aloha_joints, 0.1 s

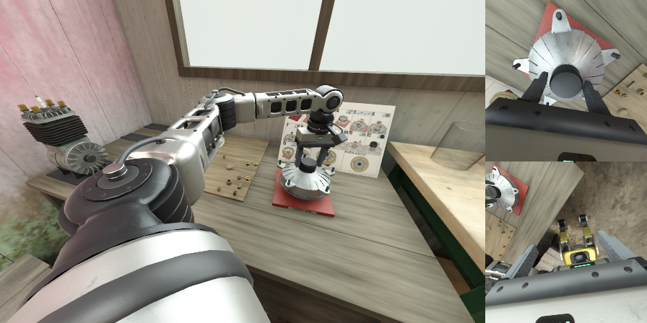R joints 163 -9 -133 54 -7 108 -135, 340 25 488, 0 0 -100, 0 -100 0, 110. L joints 92 55 -88 80 90 -94 -94, 507 353 135, 0 0 -100, -88 48 0, 65. Torso joints 361. Base. Head 60 35. Camera 85 76 452, 42 71 -57, 86 -51 0
[1.614, 0.959, -1.540, 1.390, 1.578, -1.640, -1.635, 0.59, 2.842, -0.151, -2.323, 0.943, -0.123, 1.881, -2.356, 1.00, 0.361, 0.000, 0.000, 0.000, 1.040, 0.602]

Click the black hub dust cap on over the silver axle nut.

[1.615, 0.957, -1.540, 1.387, 1.581, -1.644, -1.636, 0.59, 2.843, -0.151, -2.323, 0.946, -0.123, 1.880, -2.356, 1.00, 0.361, 0.000, 0.000, 0.000, 1.038, 0.601]
